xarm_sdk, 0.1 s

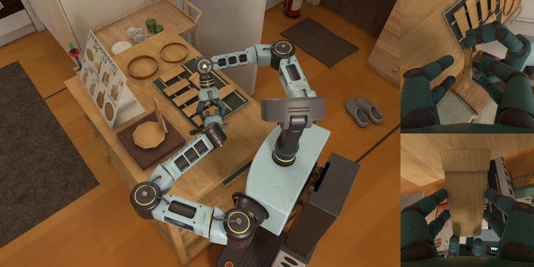R 408 -172 220, -43 43 -79, -71 -70 1, 52, tips 19 -35 131, 19 33 131, -19 31 131, -19 -34 131. L 376 -137 254, 38 -63 -68, 49 -48 72, 37, tips 19 26 131, 19 -27 131, -19 -27 131, -19 27 131. Base. Camera -45 533 1328, 34 -46 -82, -84 -54 -5
right.set_servo_cartesian([407.7, -172.4, 220.3, 179.6, 37.7, -45.8])
right.set_gripper_position(398)
right.move_thumb(18.7, -35.4, 131.1)
right.move_index(18.6, 33.1, 131.2)
right.move_middle(-18.6, 31.4, 131.2)
right.move_ring(-18.6, -33.8, 130.9)
left.set_servo_cartesian([376.2, -136.7, 254.3, 133.1, 7.3, 37.8])
left.set_gripper_position(282)
left.move_thumb(18.5, 26.2, 130.9)
left.move_index(18.6, -27.1, 131.1)
left.move_middle(-18.6, -27.0, 131.2)
left.move_ring(-18.6, 26.9, 131.2)
base.move(0.0, 0.0, 0.0)

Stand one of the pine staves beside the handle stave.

right.set_servo_cartesian([407.7, -172.2, 220.5, 179.6, 37.7, -45.8])
right.set_gripper_position(286)
right.move_thumb(18.7, -31.2, 130.9)
right.move_index(18.6, 25.5, 130.3)
right.move_middle(-18.6, 24.7, 130.5)
right.move_ring(-18.6, -28.2, 130.2)
left.set_servo_cartesian([378.6, -140.6, 249.5, 133.1, 7.3, 37.8])
left.set_gripper_position(215)
left.move_thumb(18.5, 21.2, 130.9)
left.move_index(18.6, -22.1, 131.1)
left.move_middle(-18.6, -22.0, 131.2)
left.move_ring(-18.6, 21.9, 131.2)
